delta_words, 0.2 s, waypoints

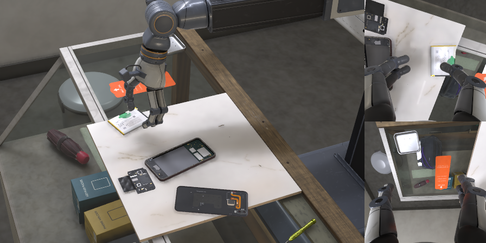R -64 788 1399, 0 100 0, 39 0 -92, 126, tips 0 -75 146, 12 74 147, -12 74 147. L -64 912 1105, -18 97 -19, -60 4 80, 59, tips 0 38 138, 12 -38 141, -12 -38 141. Camera 971, 2 64 77, 100 -4 0

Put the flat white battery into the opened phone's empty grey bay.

R right 0 L left 20 down 4 away 29 ccw 2 open 8t500504505i500496504m500496503
